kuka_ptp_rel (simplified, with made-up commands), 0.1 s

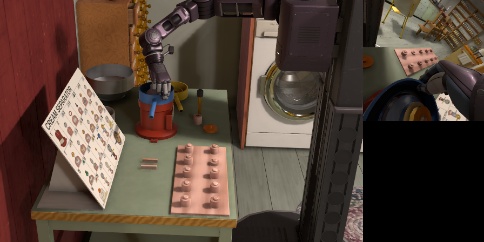R joints 88 20 -108 71 132 -61 -82, 498 14 151, 2 -1 -100, -45 89 -1, 0, tips 13 35 105, 19 45 106, 6 45 104, -9 36 47, -18 36 42. Torso joints 665. Base. Camera 370 1648 892, 4 -89 -45, -100 -5 2

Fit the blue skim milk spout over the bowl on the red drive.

GRIP(2.0)
SET_thumb({thumb_x -0.1, thumb_y -2.5, thumb_z 0.1})
SET_index({index_x 0.0, index_y 2.3, index_z 0.1})
SET_middle({middle_x -0.2, middle_y 2.3, middle_z 0.1})
